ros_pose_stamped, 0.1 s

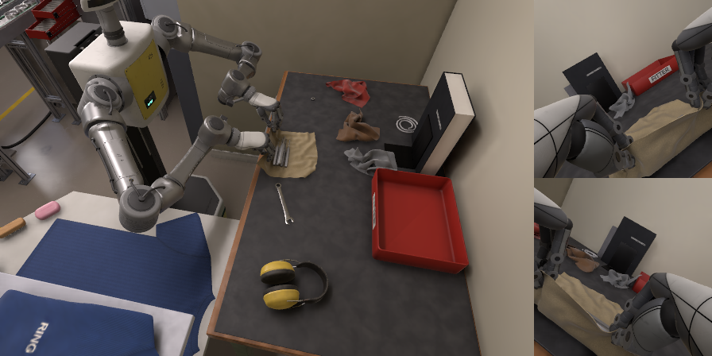R 604 -125 991, 36 18 -92, 91 14 38, 0, tips 18 45 134, 26 53 135, 6 52 136, -11 52 132. L 600 20 991, 36 -16 -92, -92 10 -38, 0, tips 17 -43 135, 29 -52 135, 7 -53 137, -11 -51 132. Base. Camera 775 -879 1820, -14 61 -78, 98 22 -1
right_pose: {position: {x: 0.6041, y: -0.1249, z: 0.9913}, orientation: {x: 0.629, y: 0.751, z: 0.187, w: 0.080}}
right_gripper: {position: 0.0000}
right_thumb: {thumb_x: 0.0175, thumb_y: 0.0445, thumb_z: 0.1343}
right_index: {index_x: 0.0255, index_y: 0.0526, index_z: 0.1352}
right_middle: {middle_x: 0.0057, middle_y: 0.0516, middle_z: 0.1357}
right_ring: {ring_x: -0.0108, ring_y: 0.0515, ring_z: 0.1317}
left_pose: {position: {x: 0.6002, y: 0.0197, z: 0.9905}, orientation: {x: -0.644, y: 0.737, z: -0.186, w: 0.085}}
left_gripper: {position: 0.0000}
left_thumb: {thumb_x: 0.0172, thumb_y: -0.0433, thumb_z: 0.1352}
left_index: {index_x: 0.0287, index_y: -0.0515, index_z: 0.1349}
left_middle: {middle_x: 0.0067, middle_y: -0.0531, middle_z: 0.1365}
left_ring: {ring_x: -0.0115, ring_y: -0.0515, ring_z: 0.1315}
base: {forward: 0.0000, left: 0.0000, turn_left: 0.000}

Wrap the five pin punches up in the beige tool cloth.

right_pose: {position: {x: 0.6084, y: -0.1251, z: 0.9946}, orientation: {x: 0.630, y: 0.753, z: 0.175, w: 0.066}}
right_thumb: {thumb_x: 0.0200, thumb_y: 0.0674, thumb_z: 0.1244}
right_index: {index_x: 0.0212, index_y: 0.0386, index_z: 0.1289}
right_middle: {middle_x: 0.0056, middle_y: 0.0440, middle_z: 0.1310}
left_pose: {position: {x: 0.6051, y: 0.0197, z: 0.9933}, orientation: {x: -0.647, y: 0.738, z: -0.176, w: 0.072}}
left_thumb: {thumb_x: 0.0198, thumb_y: -0.0643, thumb_z: 0.1267}
left_index: {index_x: 0.0221, index_y: -0.0422, index_z: 0.1310}
left_middle: {middle_x: 0.0060, middle_y: -0.0454, middle_z: 0.1324}
left_ring: {ring_x: -0.0115, ring_y: -0.0513, ring_z: 0.1315}
base: {forward: 0.0002, left: -0.0002, turn_left: 0.000}
